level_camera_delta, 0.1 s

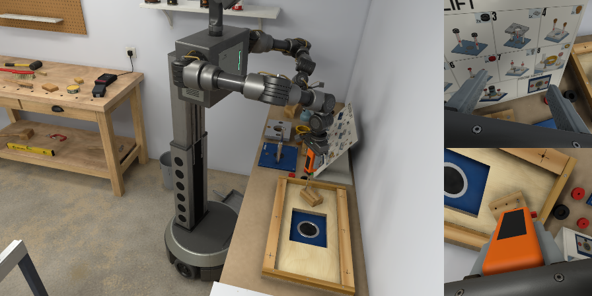R 413 843 1133, 2 100 1, -34 0 94, 42. L 531 802 1492, 55 71 -45, -63 0 -77, 80. Base. Camera 1064, 1 56 83, 100 -2 0

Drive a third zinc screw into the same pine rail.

R499504501500500500490 L500500501 B500500500
